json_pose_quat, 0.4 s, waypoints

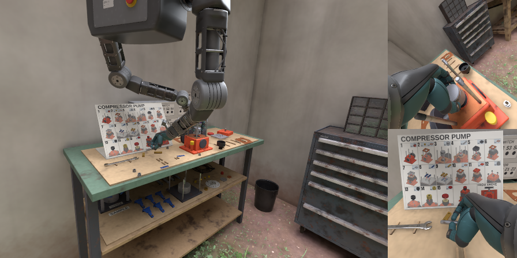R 203 125 59, -47 32 -82, 57 82 0, 0, tips 18 35 106, 19 55 108, 6 44 68, -10 41 59. L 488 7 140, 3 -1 -100, -89 45 -3, 40, tips 15 -19 124, 24 -74 125, 6 -74 125, -10 -43 56. Base. Camera -525 -546 425, 84 48 -24, 51 -86 6
{"right": {"position": [0.203, 0.125, 0.059], "rotation": [0.286, -0.285, -0.911, -0.089], "gripper": 0.000, "thumb": [0.018, 0.035, 0.106], "index": [0.019, 0.055, 0.108], "middle": [0.006, 0.044, 0.068], "ring": [-0.010, 0.041, 0.059]}, "left": {"position": [0.488, 0.007, 0.140], "rotation": [0.010, -0.524, 0.851, -0.010], "gripper": 0.040, "thumb": [0.015, -0.019, 0.124], "index": [0.024, -0.074, 0.125], "middle": [0.006, -0.074, 0.125], "ring": [-0.010, -0.043, 0.056]}, "base": [0.000, 0.000, 0.000]}

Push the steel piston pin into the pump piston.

{"right": {"position": [0.273, 0.064, 0.149], "rotation": [0.306, -0.479, -0.820, -0.063], "gripper": 0.001, "thumb": [0.018, 0.038, 0.105], "index": [0.019, 0.053, 0.107]}, "left": {"gripper": 0.026, "thumb": [0.016, -0.039, 0.120], "index": [0.023, -0.064, 0.123], "middle": [0.006, -0.065, 0.122]}}
